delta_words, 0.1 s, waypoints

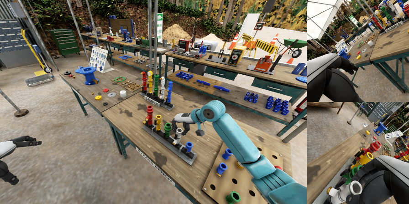R 135 481 373, 0 100 0, -74 0 67, 26, tips 15 25 125, 24 66 126, 6 66 125. L -431 391 181, -1 97 26, 3 26 -97, 96, tips 15 12 123, 21 -106 124, 4 -106 125. Base. Head -8 38. Camera 620, 0 61 79, 100 0 0

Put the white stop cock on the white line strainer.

R open 6t500497500i500504500m500504500 L near 1 B500499500 E504500
